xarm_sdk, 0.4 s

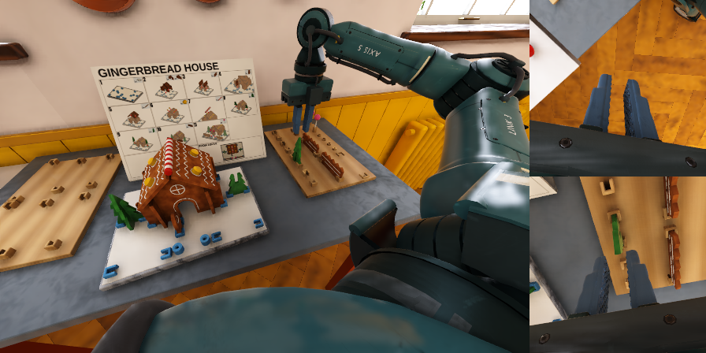R 425 -368 133, -1 0 -100, -23 -97 0, 19. L 348 390 291, 0 1 -100, -94 -35 0, 15. Base. Head -32 43. Camera 100 -44 364, 62 -39 -68, -53 -85 0
right.set_servo_cartesian([424.9, -367.8, 132.7, -179.9, 0.5, -13.2])
right.set_gripper_position(146)
left.set_servo_cartesian([347.8, 390.4, 291.4, -179.8, 0.4, -69.8])
left.set_gripper_position(113)
base.move(0.0, 0.0, 0.0)
head.move(-32.3, 42.8)

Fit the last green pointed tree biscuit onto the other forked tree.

right.set_servo_cartesian([424.8, -367.6, 104.2, -180.1, 0.0, -13.7])
right.set_gripper_position(150)
base.move(0.0, 0.1, 0.0)
